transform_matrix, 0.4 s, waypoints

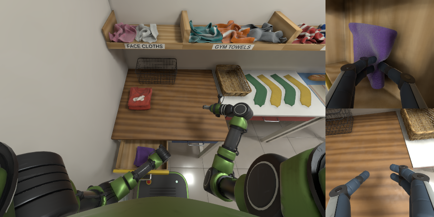R 553 -316 961, 64 -2 -77, -2 -100 0, 46, tips 0 -32 145, 12 31 147, -12 31 147. L 281 77 674, 7 60 -79, 3 -80 -60, 4, tips 0 4 144, 12 -15 147, -12 -17 146. Base. Head 0 57. Camera 102 -1 1639, 54 0 -84, 0 -100 0
right matrix: 0.767 -0.022 0.642 0.553 -0.015 -1.000 -0.016 -0.316 0.642 0.003 -0.767 0.961; gripper: 0.046; thumb: 0.000 -0.032 0.145; index: 0.012 0.031 0.147; middle: -0.012 0.031 0.147
left matrix: 0.997 0.028 0.075 0.281 -0.022 -0.798 0.602 0.077 0.077 -0.602 -0.795 0.674; gripper: 0.004; thumb: 0.000 0.004 0.144; index: 0.012 -0.015 0.147; middle: -0.012 -0.017 0.146
base: 0.000 0.000 0.000
head: 0.000 0.999

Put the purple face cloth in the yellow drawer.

right matrix: 0.767 -0.022 0.642 0.553 -0.015 -1.000 -0.016 -0.316 0.642 0.002 -0.767 0.961; index: 0.012 0.030 0.147
left matrix: 0.997 0.028 0.072 0.281 -0.015 -0.843 0.538 0.077 0.076 -0.537 -0.840 0.682; gripper: 0.029; thumb: 0.000 0.026 0.145; index: 0.012 -0.025 0.146; middle: -0.012 -0.025 0.146
head: 0.000 0.998
